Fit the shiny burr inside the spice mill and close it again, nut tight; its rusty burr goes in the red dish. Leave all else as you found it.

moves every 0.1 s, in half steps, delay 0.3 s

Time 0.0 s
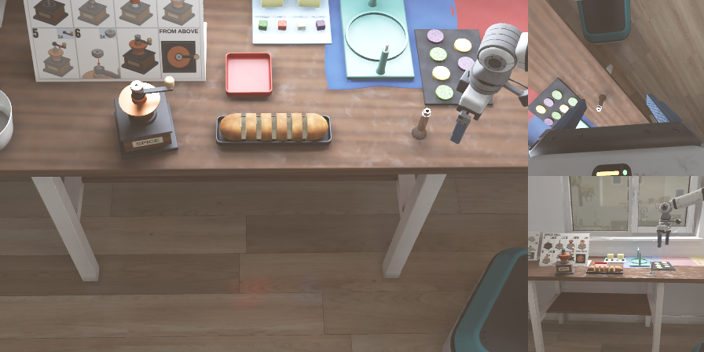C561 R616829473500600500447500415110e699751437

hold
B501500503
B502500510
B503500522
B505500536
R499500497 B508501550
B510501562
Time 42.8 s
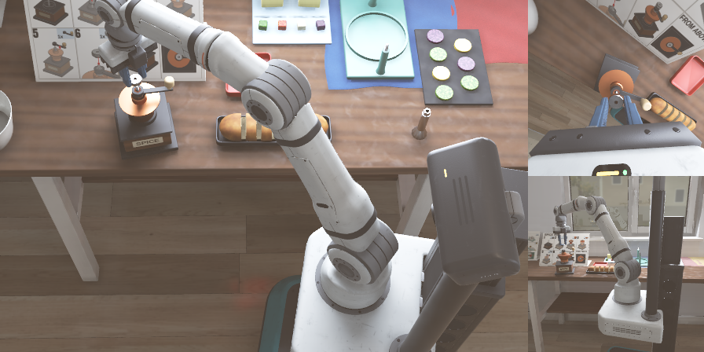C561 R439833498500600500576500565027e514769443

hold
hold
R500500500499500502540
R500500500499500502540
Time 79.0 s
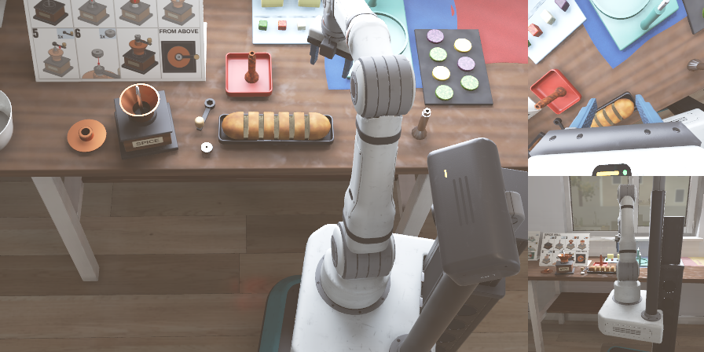C561 R550852522499600500589501454070e557755439

R610502458500512500500
R610504458499512497500
R609506460499512497500
R609512460499510497500
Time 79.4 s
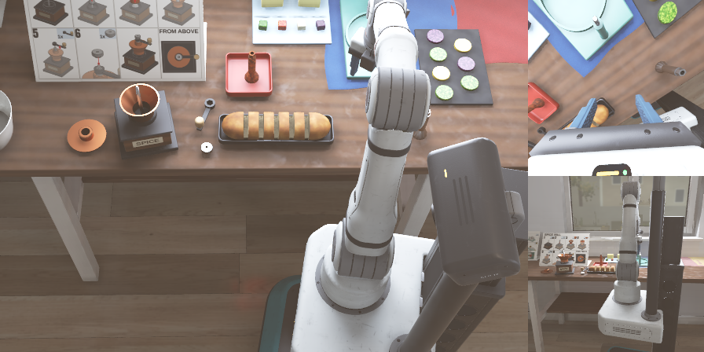C561 R572852513499600500584501446070e563753431

R603516461498508499500
R582522469
R554524480
R527516491501500498500
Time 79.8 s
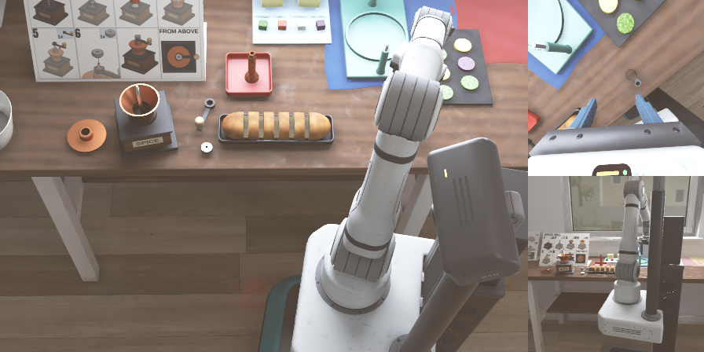C561 R594853505499600500580501440070e567752427

R510506498
hold
hold
hold
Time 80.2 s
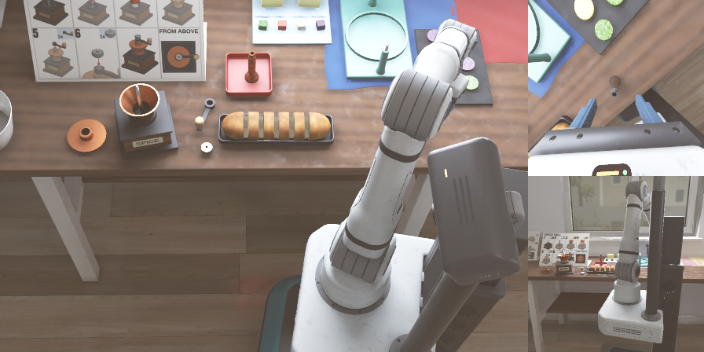C561 R604857501499600500579501439070e570753428

hold
R499520506500500500470
R499538511
R500550509
R501550503
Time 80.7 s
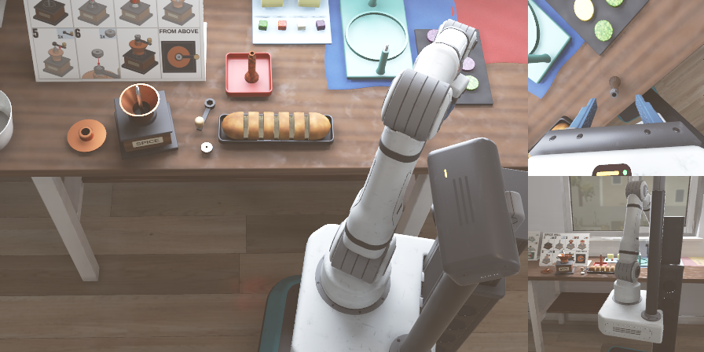C561 R604857501500600500579500439070e570753428

R500544500
R500536500
R498520499
hold
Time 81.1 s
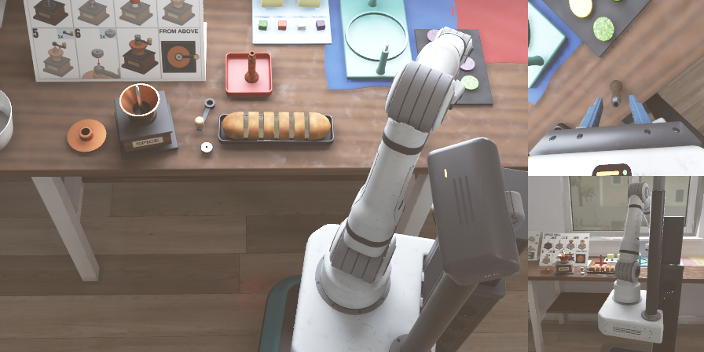C561 R604866503500600500579500439043e573754434

R500500500
R500500500500500500460
hold
hold
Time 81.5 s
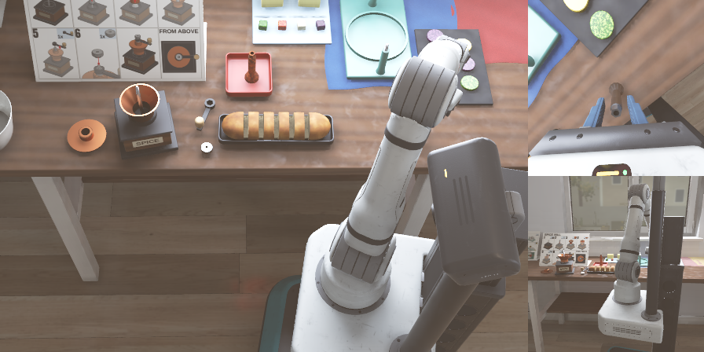C561 R604871503500600500579500439040e574755437

hold
hold
hold
hold
hold
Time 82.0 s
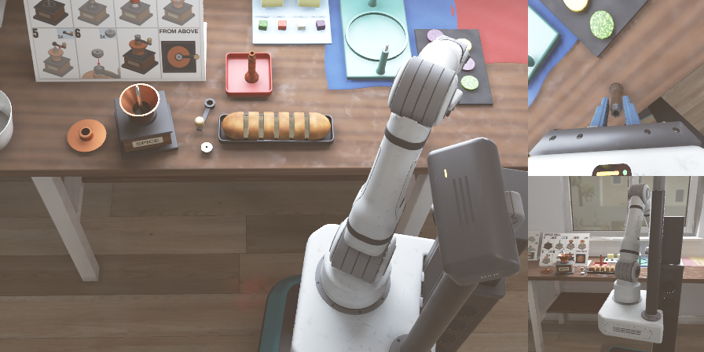C561 R604871503500600500579500439020e574755437

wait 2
R500478500
R500460500
R500454500
R500464500
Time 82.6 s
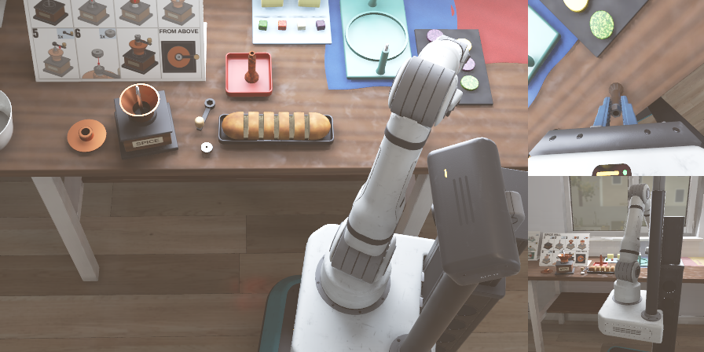C561 R604871503499600500579500439018e574755437

R500478500
R500490500
hold
hold
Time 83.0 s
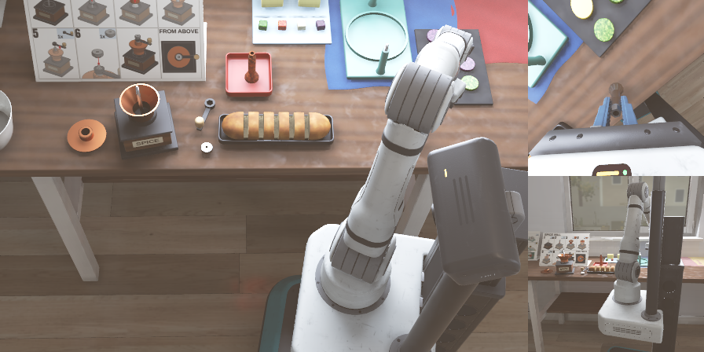C561 R604863503500600500579500439018e572754432

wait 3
R498500499
hold
R500500500
hold
R500500500
R496496500
R471480499
R443460499
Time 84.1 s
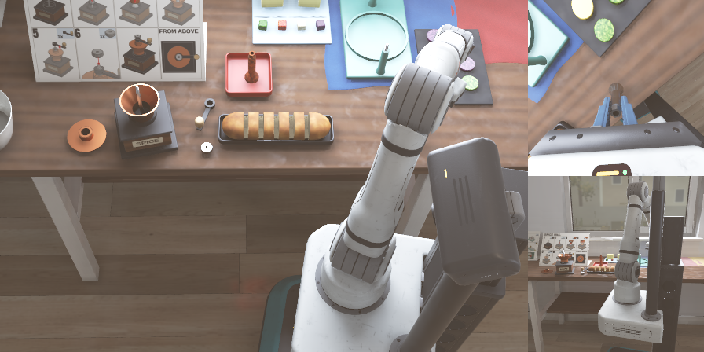C561 R604862503500600500579500439018e572754432

R414452498
R399454497500498500500
R390458497
R388460497500496500500
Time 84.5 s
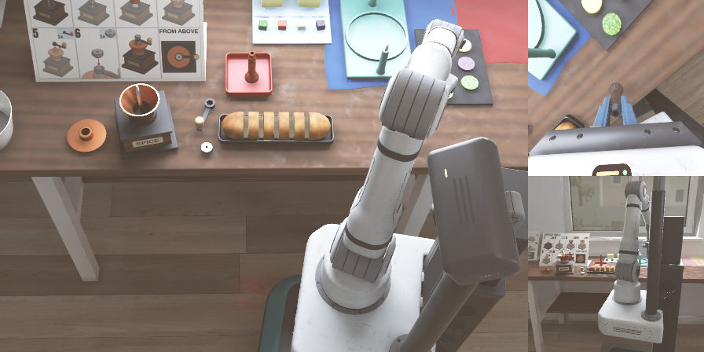C561 R596857503500600500579500439018e569753429

R388462497
R388464497499496502500
R385466497
R385468497499498502500
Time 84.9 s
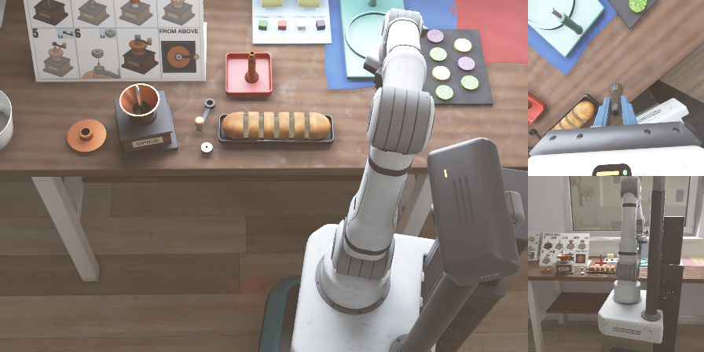C561 R574849502501600500580499441018e563751420

R385468497500498500500
R385468497499496502500
R385468499
R385470499499496502500
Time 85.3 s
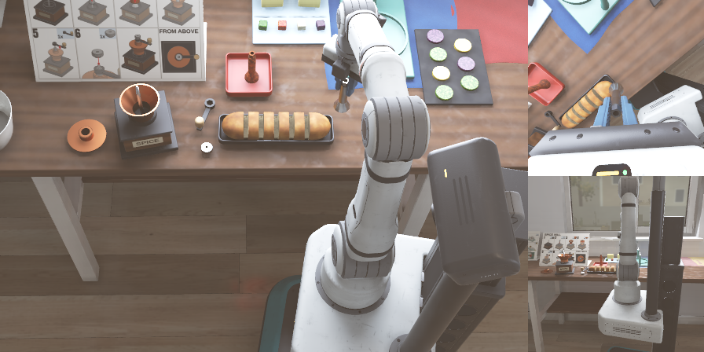C561 R551842501501600500581499442018e560750415

R384470497
R384472497502496501500
R385472497
R385474499499498502500
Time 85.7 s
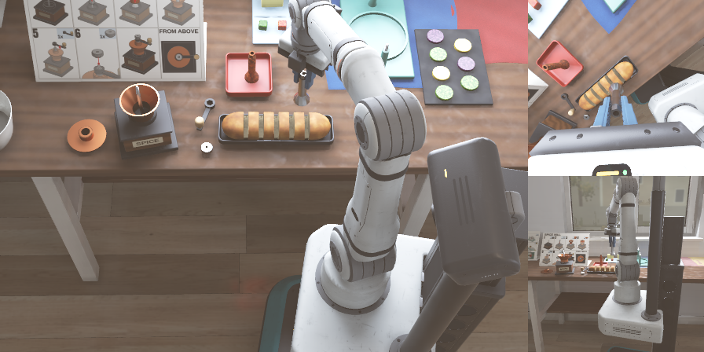C561 R527836500501600500583499444018e558751417

R383474498499498502500
R383476498499496502500
R383476498
R383476498499496502500
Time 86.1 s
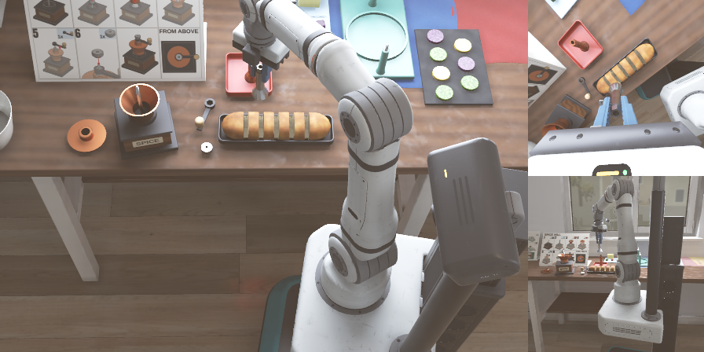C561 R504830500501600500584499446018e553751422

R383478498
R383480498500496500500
R383482498
R381484498499498502500
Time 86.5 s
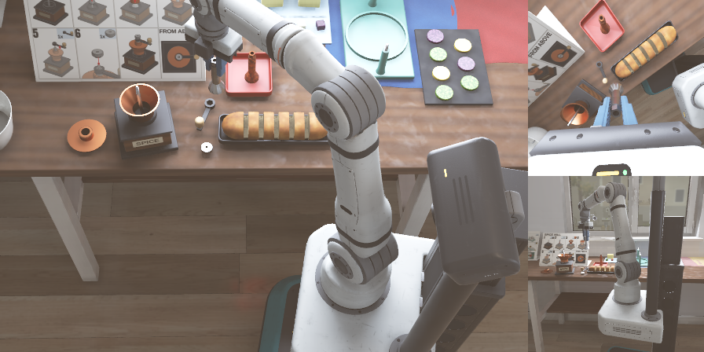C561 R480825499500600500585500448018e543754430

R384488497499498502500
R390496497
R414508498
R443514499
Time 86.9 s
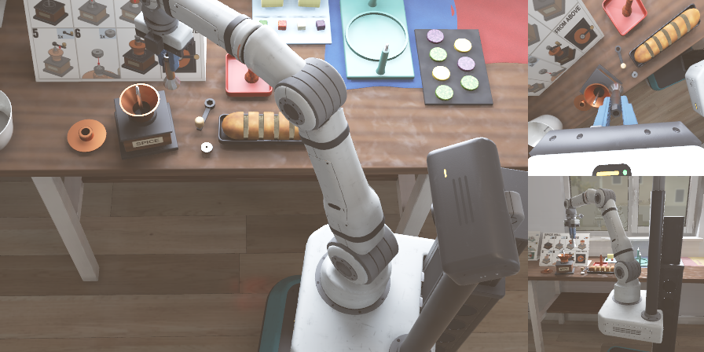C561 R456821498501600499586499449018e528760438

R474510498
hold
R500500500
hold
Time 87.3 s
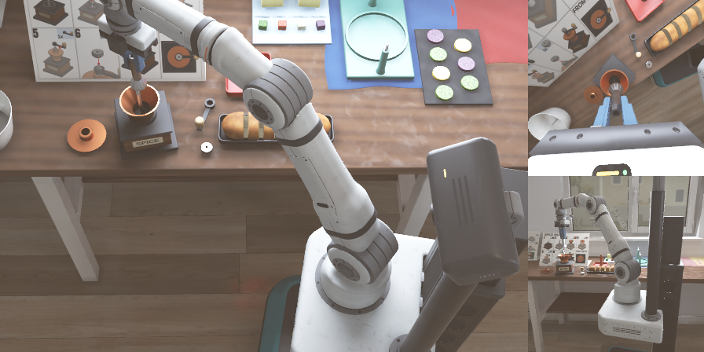C561 R440823498501600499587499450018e515768443

hold
hold
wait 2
R502510501
R503520499502500501500
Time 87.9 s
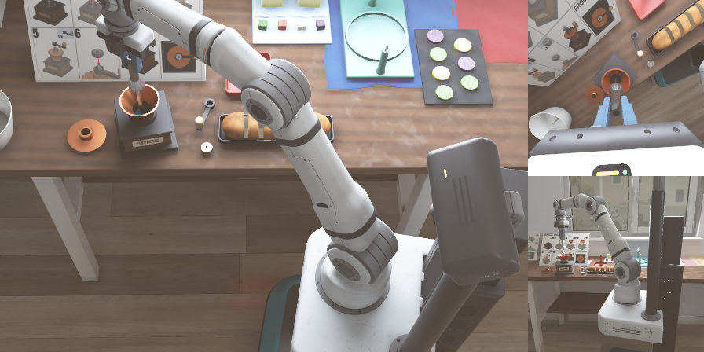C561 R439824498500600499586499450018e514769443

R503526499
R501526498
R500538500
R502552501
R502564501
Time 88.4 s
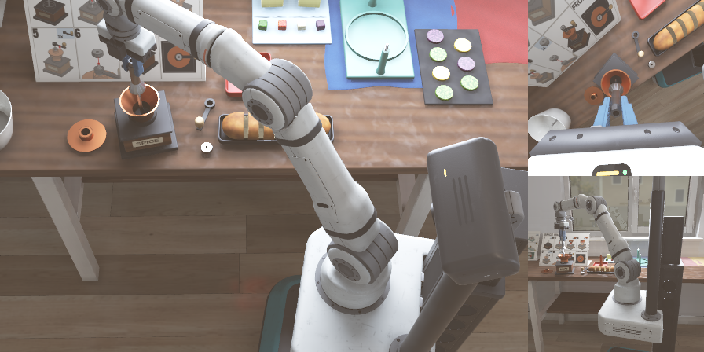C561 R440827498500600500587500450018e515768443

R502568501
R500570500
R500564500
R502550501
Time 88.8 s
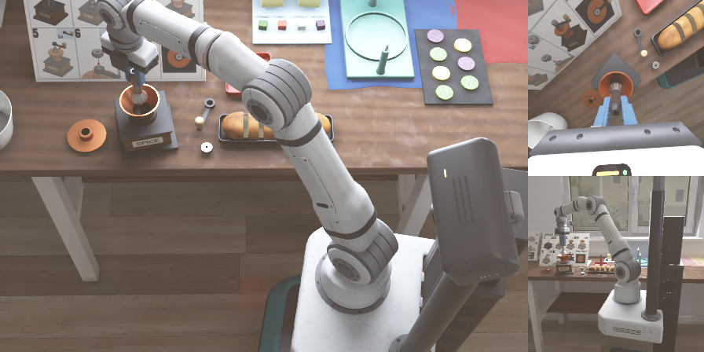C561 R440837498500600500587500450018e514769443

R503532499
R503516499
hold
hold
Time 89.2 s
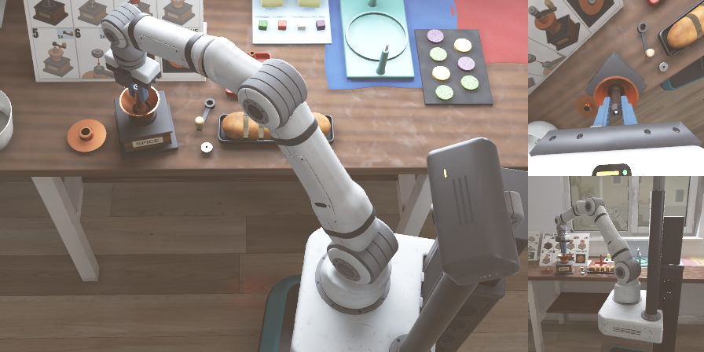C561 R440850498500600500587500450018e513770445

R500502500499500497522
hold
hold
hold
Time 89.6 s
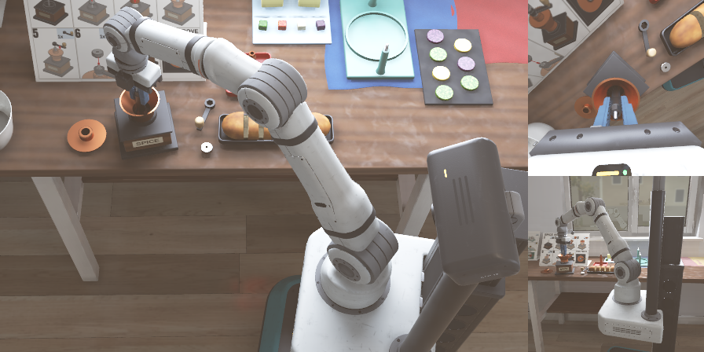C561 R440852498499600500586501450018e513770445

hold
hold
hold
hold
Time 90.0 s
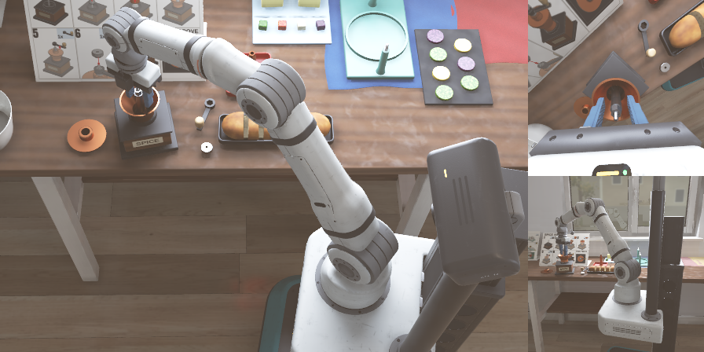C561 R440853498500600500586500450040e512771445

R502470501
R500438500
R492412498
R477412498500500500513
R447448494
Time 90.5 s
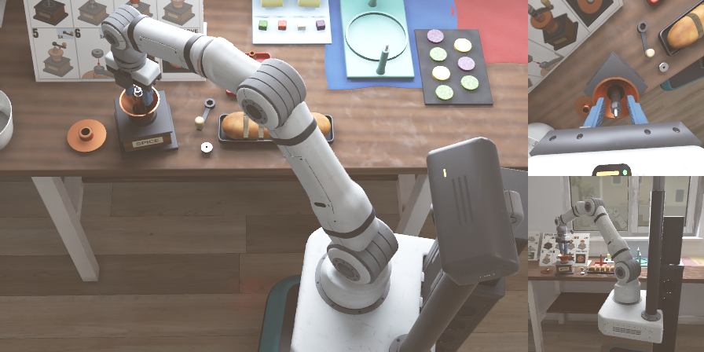C561 R440849498500600500586500450040e512770445

R423494489
R413540487500498500500
R419564487
R429578490
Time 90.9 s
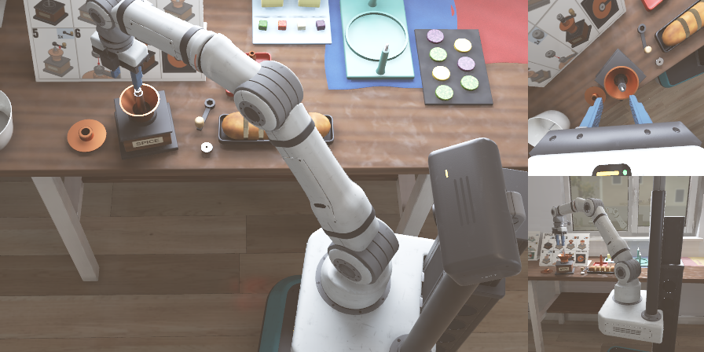C561 R433835497500600500586500450052e511771444

R435584493
R442588492
R448590492
R457592492
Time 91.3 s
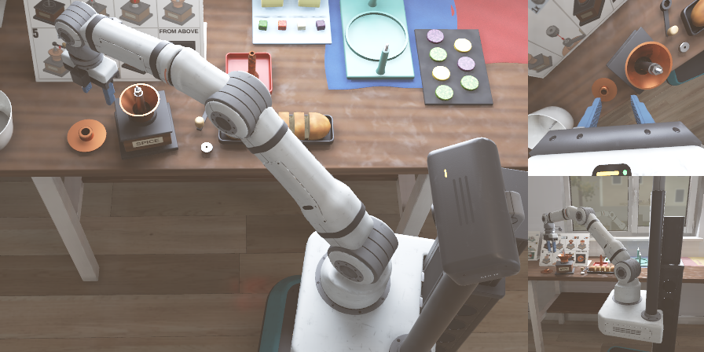C561 R417848495501600500587500450053e498783447

R469588496
R481568497
R492544498
R498522499
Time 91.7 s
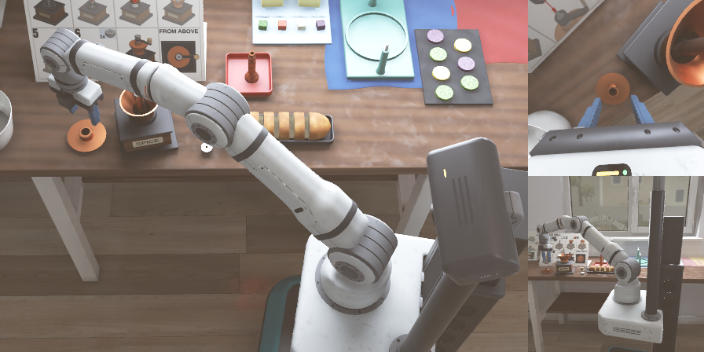C561 R406867493500600500587500450053e488794449

hold
hold
hold
R500498500
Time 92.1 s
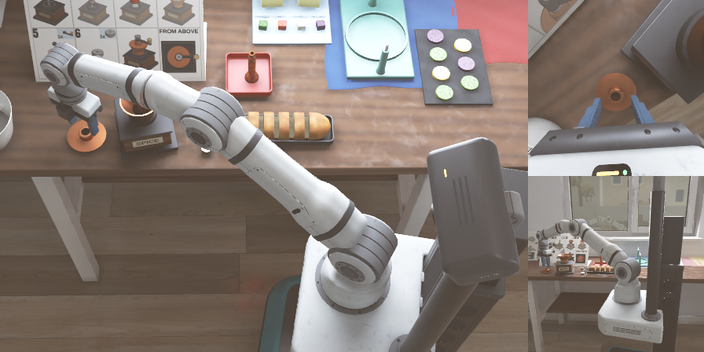C561 R405875493500600500587500450053e485799450

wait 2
R500518500
R500534500
R500540500
R500532500
R500520500
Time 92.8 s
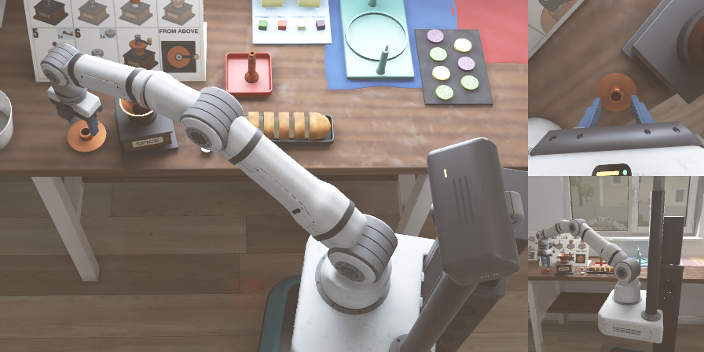C561 R405876493500600500587500450053e485799450

R500508500
hold
R502498501500502500460
R500498500500502500460
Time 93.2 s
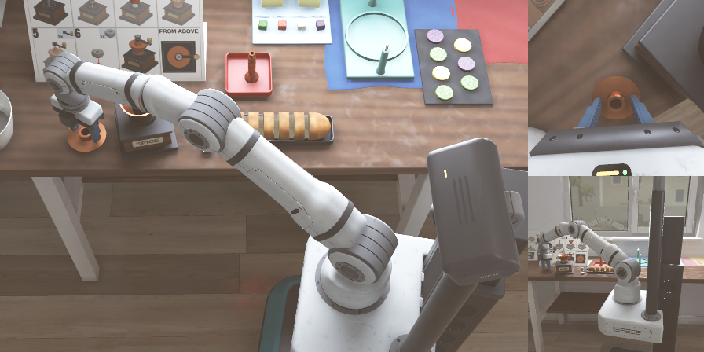C561 R405883493500600500587500450053e484801451

R500498500500500500460
hold
R500500500500500500460
R500500500500500500466
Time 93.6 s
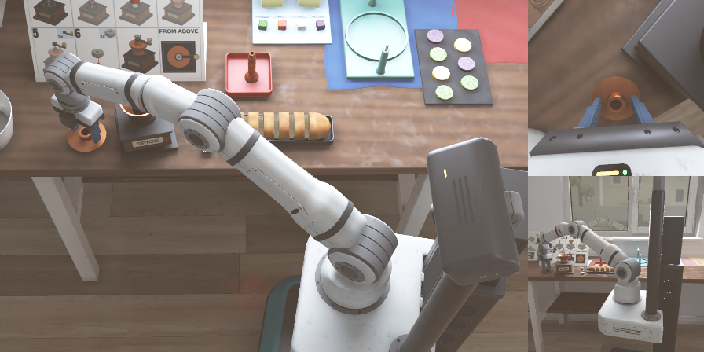C561 R405883493500600500586500450052e484801451

hold
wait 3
R500480500
R500460500
R500452500
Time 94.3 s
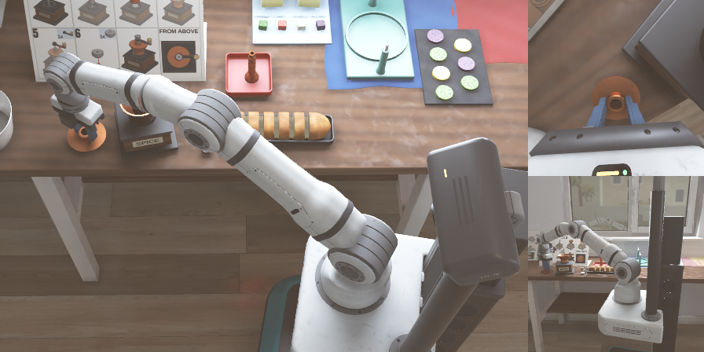C561 R405883493500600500587500450033e484801451

R503462499
R500478500
R500488500
hold
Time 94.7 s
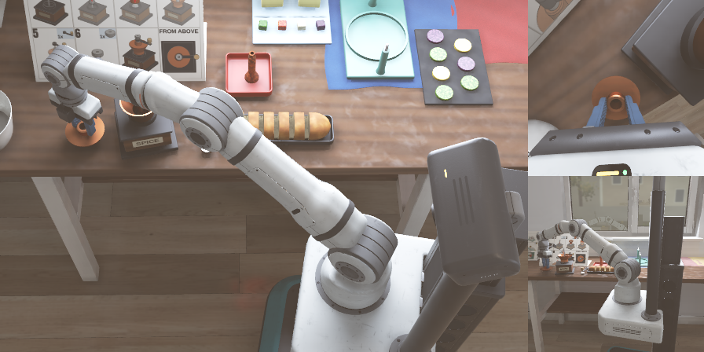C561 R405876493500600500587500450033e485800450

hold
hold
R502470501
R504436500
R511404501
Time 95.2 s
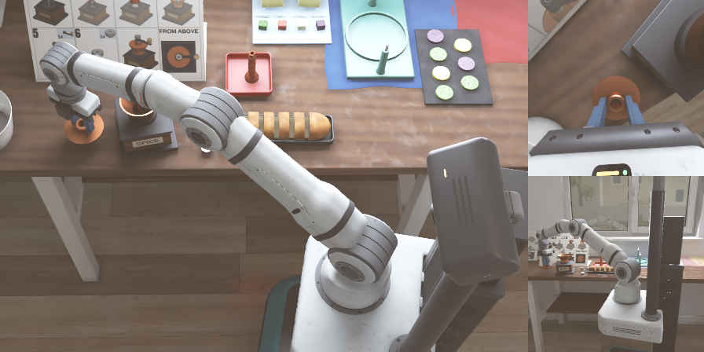C561 R405874493500600500587500450033e485799450

R519392503
R533388505
R547390508
R564402509
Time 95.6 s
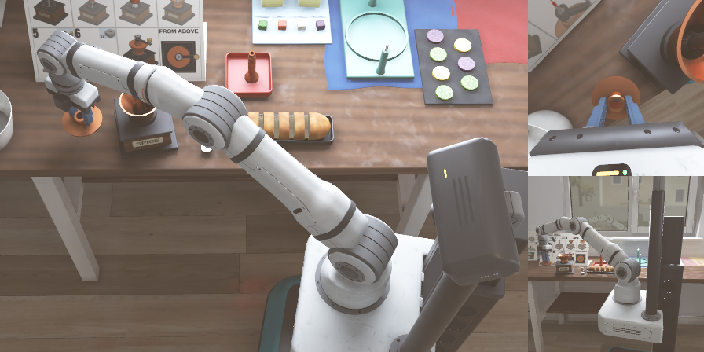C561 R406863493500600500587500450033e487796449

R577416511
R595436511
R605458513
R596492513
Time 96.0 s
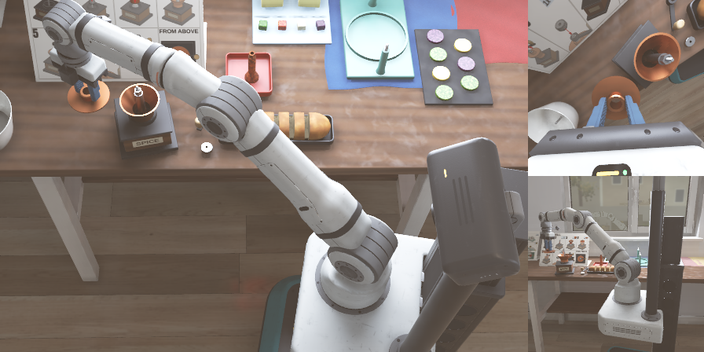C561 R415842495500600500587500450033e495786448

R575518510
R542532505
R515532501
R502532501
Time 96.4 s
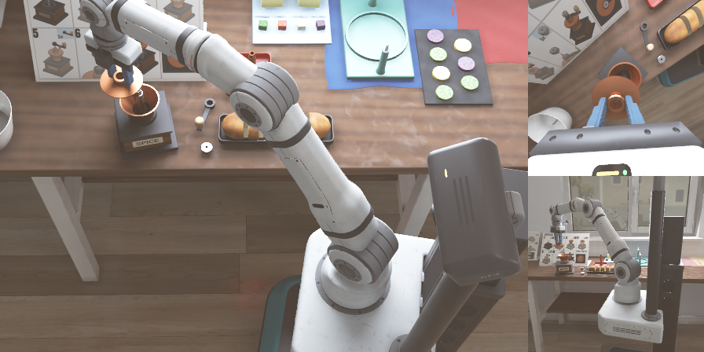C561 R434833497499600500587501450033e511771444

R500530500
R500516500
hold
hold
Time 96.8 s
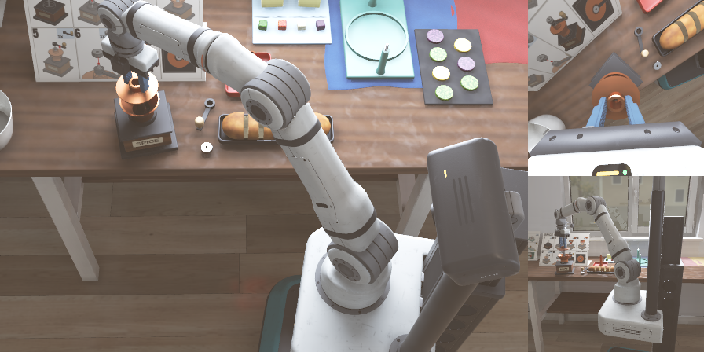C561 R440840498500600500587500450033e514769444

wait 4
R500502500
R501506498
R501510498
R500508500
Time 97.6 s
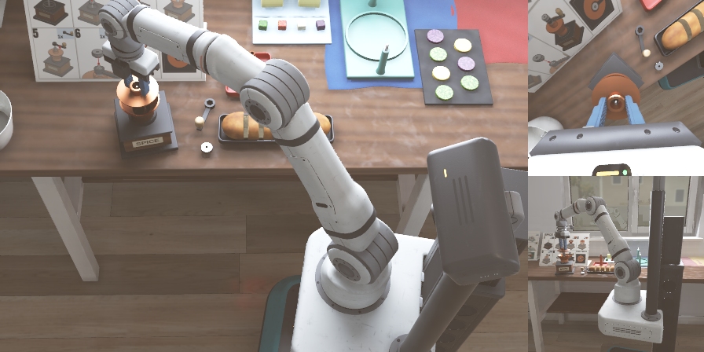C561 R440842498500600500587500450033e514769444

hold
hold
hold
hold
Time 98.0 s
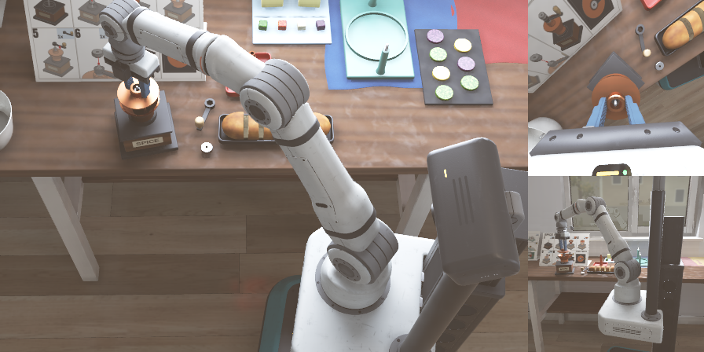C561 R440844498500600500587500450033e513769444

hold
R501516498
R501534498
R500536500
R500524500
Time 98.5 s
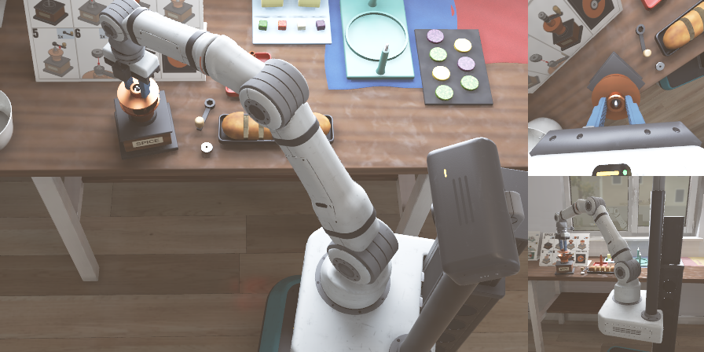C561 R439844498500600500587500450033e513769444

R503512499
hold
hold
R500502500500500500520
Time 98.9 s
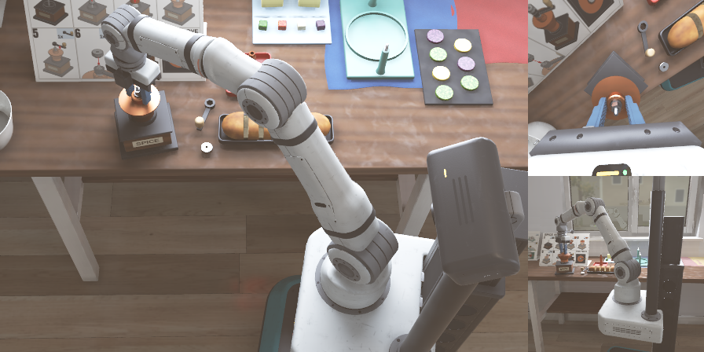C561 R440851498500600500587500450033e512770445

hold
hold
hold
hold
hold
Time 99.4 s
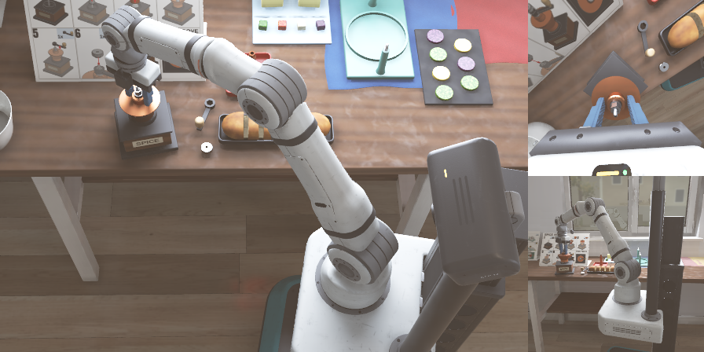C561 R440851498500600500587500450045e512770445

R506474505500508500500
R513452509500522500500
R524452514500554500500
R531474518500584500493
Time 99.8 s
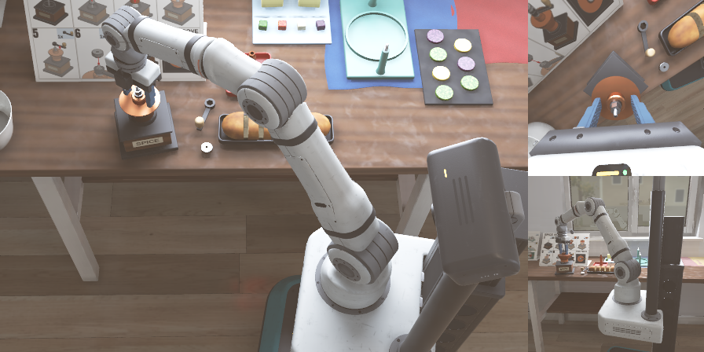C561 R440851498500600500586500450053e512770445

R535490519500602500500
R539496521500606500500
R539500521500606500500
R539504521500604500500
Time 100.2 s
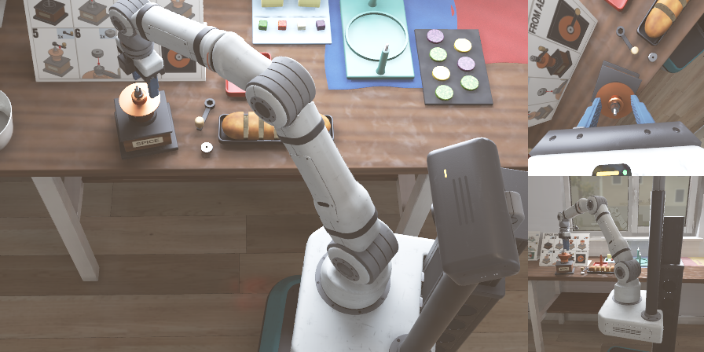C561 R445843501500600500557500418049e516768444

R537508520500604500500
R537510520500604500500
R537514520501606498500
R535516519501606498500
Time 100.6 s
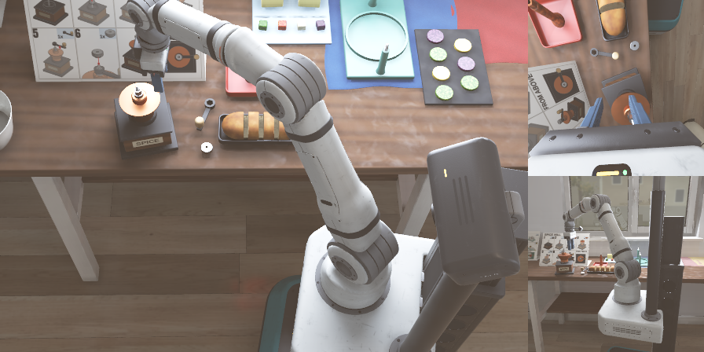C561 R453844505499600500485500401046e520766445

R533518518500604500500
R533520518500604500500
R533522518500606500500
R531524518500606500500
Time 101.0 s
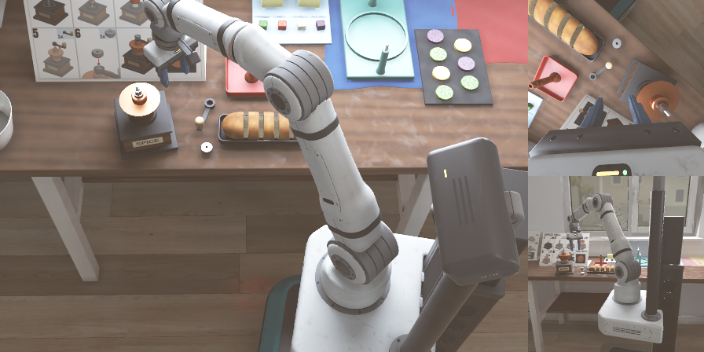C561 R460847509500600500422500438046e524765446

R530528517500604500500
R528530516500604500500
R524532514500604500500
R523532511500606500500
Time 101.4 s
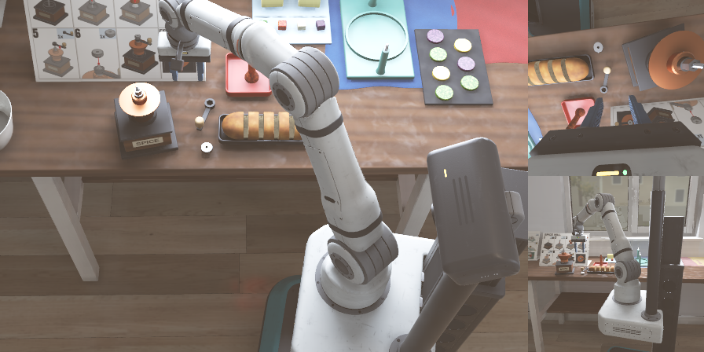C561 R467851513500600500400500508046e526765447

R522536511501606498500
R520538510501604498500
R517538511500604500500
R515538510500606500500
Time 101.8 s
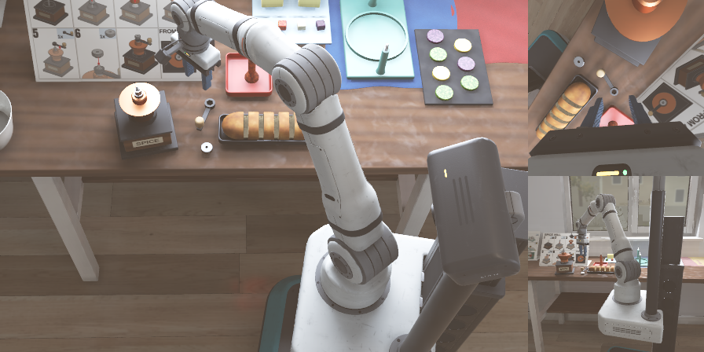C561 R472858516500600500432500574046e527765449

R513540506500606500500
R509542504501602498500
R507546504503590499500
R505548503502574501500
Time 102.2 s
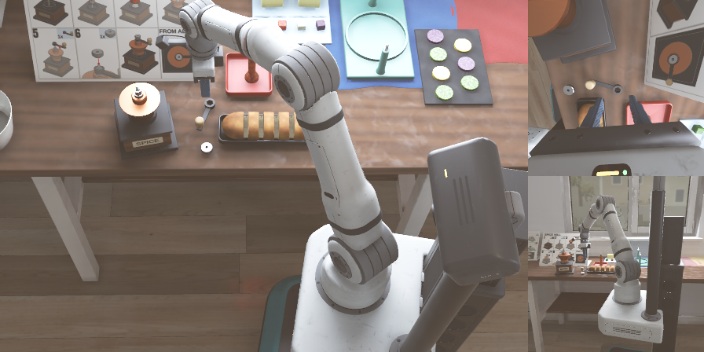C561 R475866518500600500501500600046e527767452

R504542502500544500500
R504530502
R500514500
R500504500
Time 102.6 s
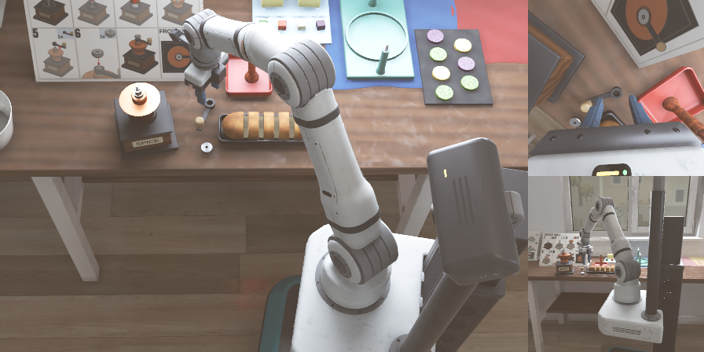C561 R476876519500600500557500582046e525769455

hold
hold
hold
R500500500500458500500
R500502500499416502500
